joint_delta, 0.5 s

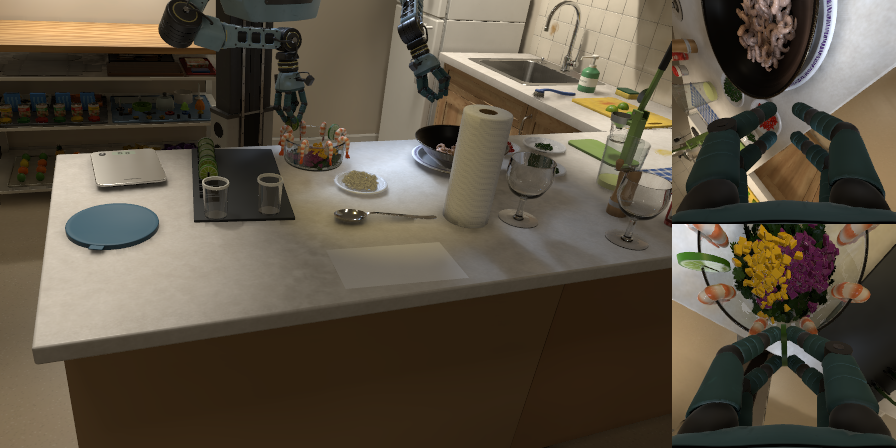R joints 47 55 -86 134 41 -82 165, 319 -146 1018, 17 2 -99, 11 -99 0, 2, tips 18 -9 131, 19 9 131, -19 10 131, -19 -9 131. L joints 70 70 -95 118 35 -59 76, 511 308 1074, 57 12 -81, -80 -13 -58, 15, tips 19 16 131, 19 -15 131, -19 -16 131, -19 15 131. Torso joints 914. Base. Camera 1552 -1268 1570, -59 65 -47, 71 70 9

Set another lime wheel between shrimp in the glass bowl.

R485490492470480522493498t500502499i500495498m500497499r500504498 L500500500499500500500500t500500500i500500500m500500500r500500500 B500500500
